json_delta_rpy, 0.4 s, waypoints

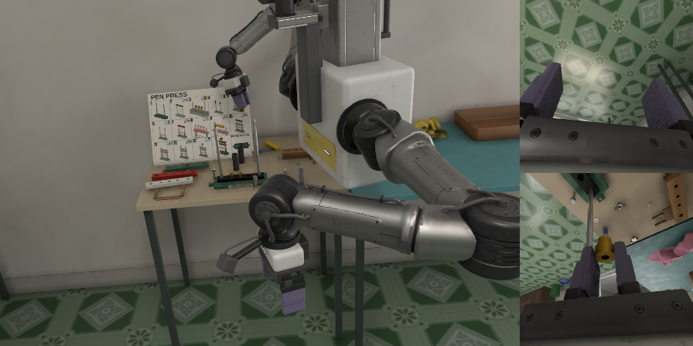R 132 -584 1052, -20 16 -97, -65 -76 1, 21. L 340 420 1049, 0 0 -100, 0 -100 0, 94. Base. Camera 545 1091 1628, -23 -86 -45, -95 30 -8

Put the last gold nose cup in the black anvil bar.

{"right": {"position": {"x": 35.2, "y": 38.3, "z": -71.3}, "rotation": {"roll": 0.0, "pitch": -0.1, "yaw": -2.7}, "grip": 0.00}, "left": {"position": {"x": 0.0, "y": 0.0, "z": -0.2}}, "base": {"forward": 0.6, "left": -0.1, "turn_left": 0.0}}
